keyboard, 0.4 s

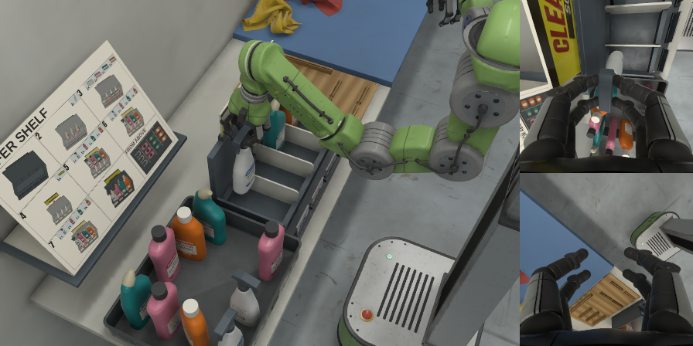R 560 1099 1459, 0 100 0, 33 0 -95, 50, tips 18 -33 146, 18 33 147, -18 33 147, -18 -33 146. L -38 1015 896, -17 98 10, 88 20 -44, 14, tips 19 14 146, 18 -16 146, -18 -16 145, -18 15 146. Base. Camera 1311, 0 79 61, 100 0 0

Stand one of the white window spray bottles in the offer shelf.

L> a5 f32 w1 l1 x14
